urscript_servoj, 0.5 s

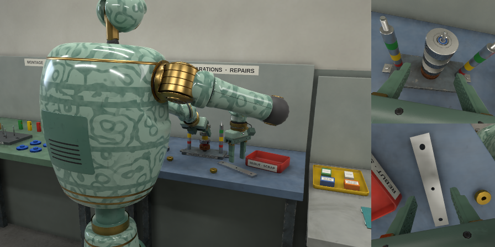R joints 70 48 -81 96 103 -99 8, 474 -265 906, 0 0 -100, -94 34 0, 56. L joints 77 -1 -98 86 56 -106 -47, 535 -64 968, 76 6 -64, 8 -100 0, 72. Torso joints 377. Base. Camera -737 -712 1372, 84 48 -25, 50 -87 1
servoj([1.2225, 0.8446, -1.4112, 1.6789, 1.7898, -1.7207, 0.1387]) # right
rq_move(126) # right
servoj([1.3415, -0.0197, -1.7135, 1.5022, 0.9765, -1.8586, -0.8167]) # left
rq_move(88) # left
set_torso([0.377])
set_base([0.000, 0.000, 0.0000])

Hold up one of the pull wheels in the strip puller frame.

servoj([1.3637, -0.0163, -1.7148, 1.4288, 0.9334, -1.7290, -0.9137]) # left
set_base([0.000, 0.000, 0.0002])
